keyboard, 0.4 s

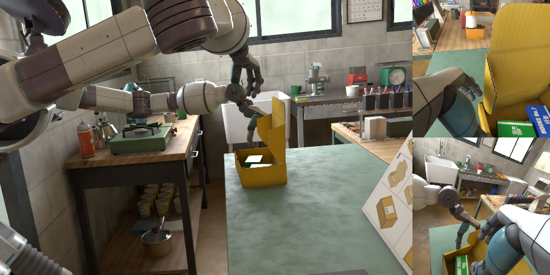R 118 154 1273, -11 97 20, 70 -7 71, 50, tips 21 23 153, 30 93 155, 6 93 154. L 197 375 1404, -13 85 -51, -99 -16 -2, 90, tips 21 -3 154, 30 -113 155, 5 -113 155. Base. Camera 1280, -2 23 97, 100 9 0

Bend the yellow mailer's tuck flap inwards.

R> d35 r13 s22 i3 e14 j4
